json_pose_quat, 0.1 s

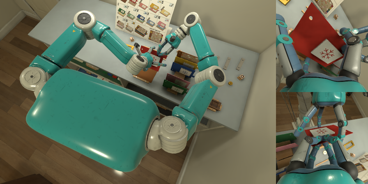R 449 -112 209, -61 51 -61, 77 56 -30, 1, tips 0 -7 123, 7 0 123, 0 8 123, -8 0 123. L 419 -67 178, 69 -8 -72, 72 -6 69, 113, tips 0 63 123, 96 0 108, 0 -64 123, -96 0 108. Base. Camera -6 -209 845, 30 18 -94, 38 -92 -6
{"right": {"position": [0.449, -0.112, 0.209], "rotation": [0.438, -0.464, -0.767, -0.068], "gripper": 0.001, "thumb": [0.000, -0.007, 0.123], "index": [0.007, 0.000, 0.123], "middle": [0.000, 0.008, 0.123], "ring": [-0.008, 0.000, 0.123]}, "left": {"position": [0.419, -0.067, 0.178], "rotation": [0.281, 0.684, 0.626, 0.247], "gripper": 0.113, "thumb": [0.000, 0.063, 0.123], "index": [0.096, 0.000, 0.108], "middle": [0.000, -0.064, 0.123], "ring": [-0.096, 0.000, 0.108]}, "base": [0.000, 0.000, 0.000]}

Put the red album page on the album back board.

{"right": {"gripper": 0.000, "thumb": [0.000, 0.003, 0.117], "index": [-0.007, -0.002, 0.114], "middle": [0.001, -0.006, 0.115], "ring": [0.006, -0.002, 0.115]}, "left": {"gripper": 0.108, "thumb": [0.000, 0.061, 0.123], "index": [0.097, 0.000, 0.109], "middle": [0.000, -0.060, 0.123], "ring": [-0.097, 0.000, 0.109]}}
